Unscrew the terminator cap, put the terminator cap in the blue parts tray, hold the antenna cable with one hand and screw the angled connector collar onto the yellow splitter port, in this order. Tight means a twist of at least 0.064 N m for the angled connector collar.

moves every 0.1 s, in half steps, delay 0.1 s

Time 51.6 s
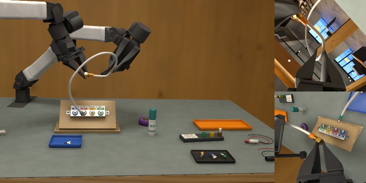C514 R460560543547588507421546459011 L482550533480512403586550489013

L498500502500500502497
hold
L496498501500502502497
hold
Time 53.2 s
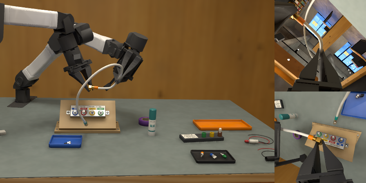C514 R465574538536593498414533462011 L487562531491509401590543495007

R513574501490510510500 L505562513492490494500
R508562510 L498556517495494495500
R505548515 L494542520
R499534515500500500500 L494538518
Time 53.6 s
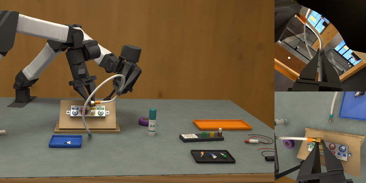C514 R466586539531595492410526464011 L488572534496505400592539499007

R501522514 L493524514
R502510510 L494514508
hold
L494500501
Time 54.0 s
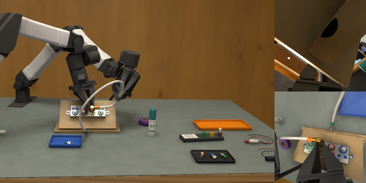C514 R465589541530595492410526464011 L488576536497505400592539499007

hold
hold
R505502505500500498500 L495502503
R506504509 L495504505
R507504511 L495506505
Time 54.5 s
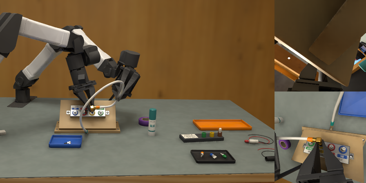C514 R465589541530595491410525464011 L488575536497505400592539500007

R507506513 L495504507
L495504505
hold
hold
